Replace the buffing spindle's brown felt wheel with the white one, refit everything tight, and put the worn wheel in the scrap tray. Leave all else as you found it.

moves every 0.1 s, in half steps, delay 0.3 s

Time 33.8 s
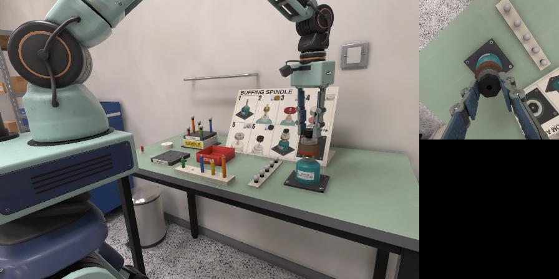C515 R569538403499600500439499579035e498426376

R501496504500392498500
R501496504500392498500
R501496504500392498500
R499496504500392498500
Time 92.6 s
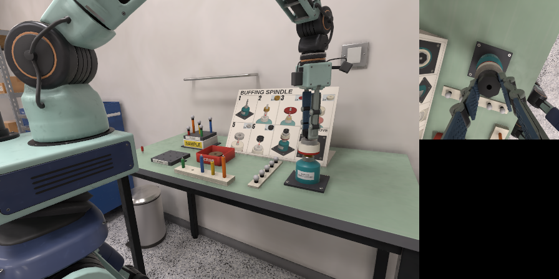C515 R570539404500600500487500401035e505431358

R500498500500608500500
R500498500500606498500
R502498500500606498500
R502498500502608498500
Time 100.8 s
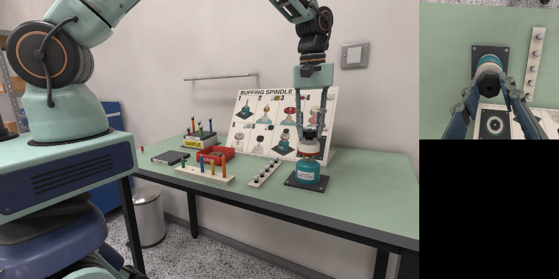C515 R569539403500600500407500538034e500426371

R504500501502610498500
R506500501502612498500
R506500501502608498500
R506500499502608498500
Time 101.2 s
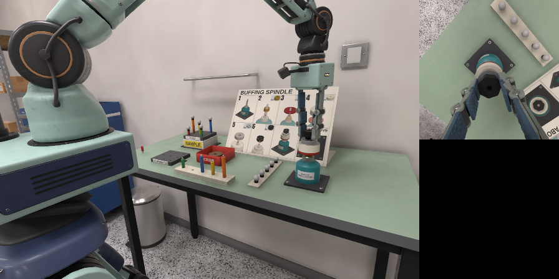C515 R569539404499600499477501597034e497426380

R504500499502610498500
R504500499502612498500
R505500497502612498500
R505500497501608496500
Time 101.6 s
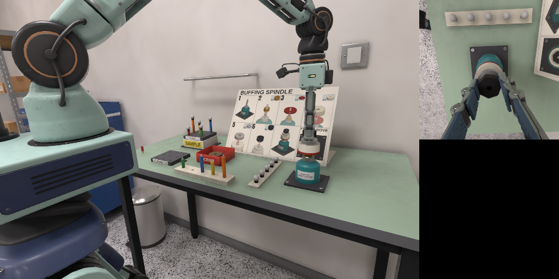C515 R569539404499600499555501583034e495427386

R503500496501610496500e489502521
R503500496500612498500
R501500496500610498500
R501500496500608498500
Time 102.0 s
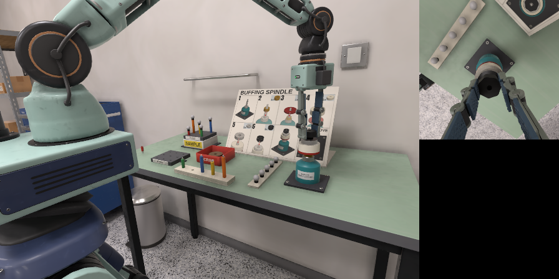C515 R570539404499600500597501525034e493429391

R501500496500610498500
R499500496500608498500
R498500498498592498500
R498500498498580500500
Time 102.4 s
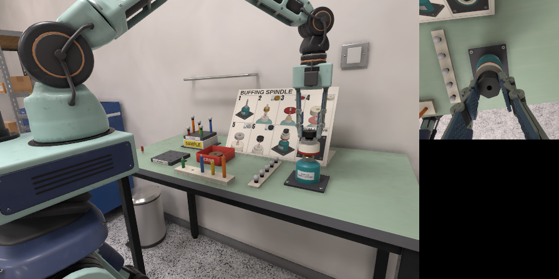C515 R570539404499600501576501435034e491431398

R498500498498564500500
R496500497498550500500
R498500500500532500500
hold
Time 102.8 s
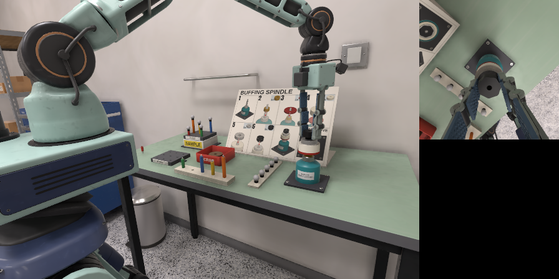C515 R570539404500600500531501405034e490433401

hold
R500500500500504500521
hold
hold
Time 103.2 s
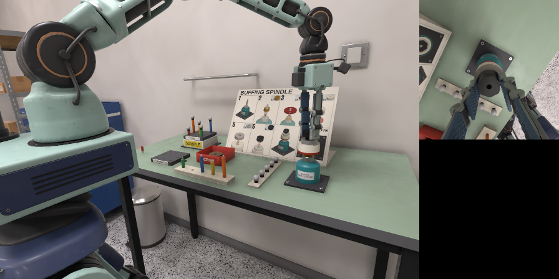C515 R570539404500600500515500401035e489434403

hold
R500496500500500500540
R500476500500500500540
R498452500500500500540
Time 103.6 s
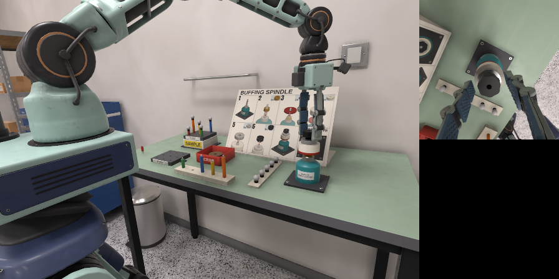C515 R570539404500600500514500401056e489434403

R490428497500500500540
R479418493500500500540
R458424484500500500537
R443440478
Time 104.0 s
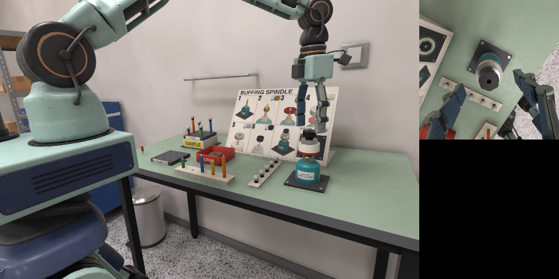C515 R569532403500600500514500401094e488432402

R447458478
R458472484
R477488493
R492496499
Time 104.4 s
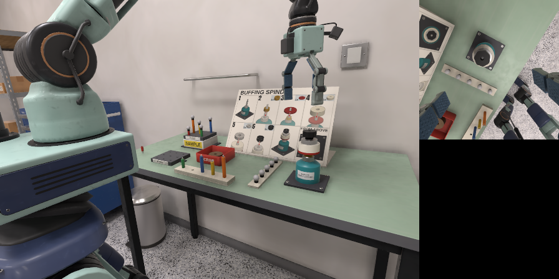C515 R560517400501600501514501401138e478420399

hold
hold
hold
hold
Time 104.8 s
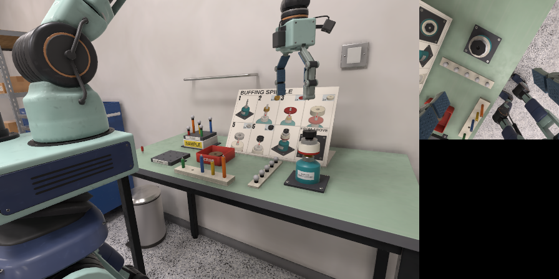C515 R556514399500600500514500401138e472415397

hold
hold
hold
hold
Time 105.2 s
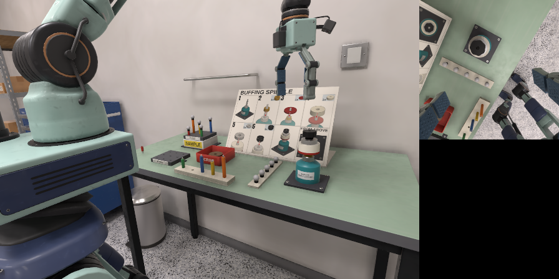C515 R556514399500600500514500401138e473416397

hold
hold
hold
hold
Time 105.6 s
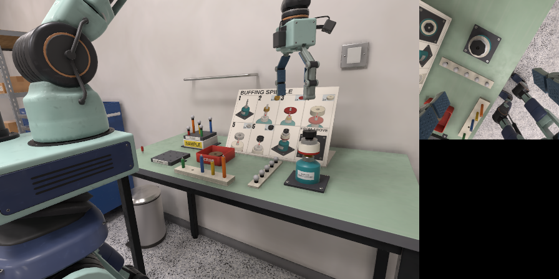C515 R556514399500600500514500401138e473416397

done
